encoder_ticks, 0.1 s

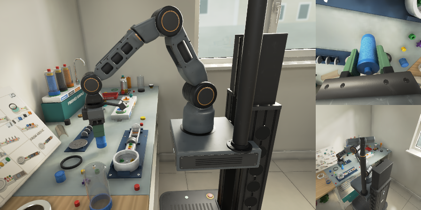R joints -17 20 110 0 49 0, 468 122 92, 1 0 -100, -29 96 0, 37. Torso joints 444. Base. Camera 243 775 427, -1 -94 -35, -100 2 -4
1860,2280,3295,2050,2610,2045,37,444,0,0,2048

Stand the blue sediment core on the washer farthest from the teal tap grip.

1934,2236,3321,2050,2629,2044,26,444,0,0,2048
